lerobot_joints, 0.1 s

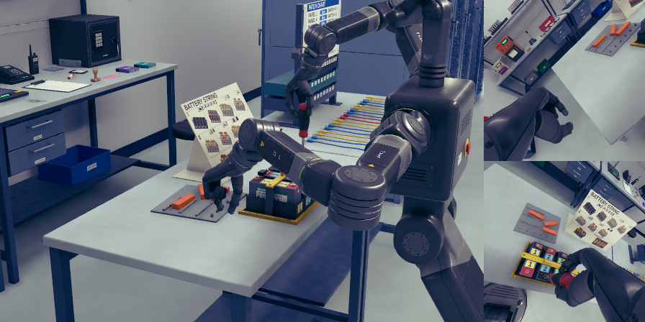R joints 144 38 -126 117 108 -72 81, 381 -156 308, -29 9 -95, 92 -25 -31, 26, tips 15 27 124, 24 67 125, 7 68 125, -10 42 56, -22 42 51. L joints 134 96 -127 128 76 -65 26, 365 372 201, 0 0 -100, -99 17 0, 6, tips 16 -32 124, 16 -62 126, 6 -43 74, -10 -40 66, -22 -39 59. Torso joints 374. Base. Camera -306 1658 792, 42 -85 -31, -90 -44 0
{"right_j1.pos": 143.9, "right_j2.pos": 38.3, "right_j3.pos": -125.8, "right_j4.pos": 116.7, "right_j5.pos": 108.1, "right_j6.pos": -72.4, "right_j7.pos": 81.2, "right_grip.pos": 27, "right_thumb_x.pos": 14.7, "right_thumb_y.pos": 26.5, "right_thumb_z.pos": 124.3, "right_index_x.pos": 23.8, "right_index_y.pos": 67.0, "right_index_z.pos": 125.0, "right_middle_x.pos": 6.5, "right_middle_y.pos": 68.4, "right_middle_z.pos": 124.9, "right_ring_x.pos": -10.3, "right_ring_y.pos": 41.9, "right_ring_z.pos": 56.4, "right_little_x.pos": -21.9, "right_little_y.pos": 41.8, "right_little_z.pos": 51.3, "left_j1.pos": 134.2, "left_j2.pos": 96.3, "left_j3.pos": -126.7, "left_j4.pos": 128.0, "left_j5.pos": 75.6, "left_j6.pos": -64.7, "left_j7.pos": 26.2, "left_grip.pos": 6, "left_thumb_x.pos": 15.5, "left_thumb_y.pos": -31.9, "left_thumb_z.pos": 124.0, "left_index_x.pos": 15.9, "left_index_y.pos": -62.5, "left_index_z.pos": 125.7, "left_middle_x.pos": 6.2, "left_middle_y.pos": -43.3, "left_middle_z.pos": 73.9, "left_ring_x.pos": -9.8, "left_ring_y.pos": -40.4, "left_ring_z.pos": 65.6, "left_little_x.pos": -21.6, "left_little_y.pos": -39.3, "left_little_z.pos": 59.5, "t1.pos": 373.6, "forward.pos": 0.0, "left.pos": 0.0, "turn_left.pos": 0.0}

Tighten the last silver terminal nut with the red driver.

{"right_j1.pos": 143.3, "right_j2.pos": 34.2, "right_j3.pos": -125.4, "right_j4.pos": 115.2, "right_j5.pos": 110.5, "right_j6.pos": -80.7, "right_j7.pos": 111.2, "right_grip.pos": 11, "right_thumb_x.pos": 15.8, "right_thumb_y.pos": 39.5, "right_thumb_z.pos": 121.3, "right_index_x.pos": 22.8, "right_index_y.pos": 62.0, "right_index_z.pos": 124.0, "right_middle_x.pos": 5.5, "right_middle_y.pos": 61.4, "right_middle_z.pos": 122.9, "right_ring_x.pos": -10.2, "right_ring_y.pos": 43.4, "right_ring_z.pos": 55.7, "right_little_x.pos": -21.4, "right_little_y.pos": 41.5, "right_little_z.pos": 51.4, "left_j1.pos": 134.1, "left_j2.pos": 96.4, "left_j3.pos": -126.8, "left_j4.pos": 128.0, "left_j5.pos": 75.4, "left_j6.pos": -64.5, "left_j7.pos": 26.1, "left_grip.pos": 6, "left_thumb_x.pos": 15.4, "left_thumb_y.pos": -31.7, "left_thumb_z.pos": 124.0, "left_index_x.pos": 15.8, "left_index_y.pos": -62.4, "left_index_z.pos": 125.7, "left_middle_x.pos": 6.1, "left_middle_y.pos": -43.3, "left_middle_z.pos": 74.0, "left_ring_x.pos": -9.8, "left_ring_y.pos": -40.4, "left_ring_z.pos": 65.6, "left_little_x.pos": -21.1, "left_little_y.pos": -39.4, "left_little_z.pos": 58.8, "t1.pos": 374.9, "forward.pos": 0.1, "left.pos": 0.1, "turn_left.pos": 0.0}
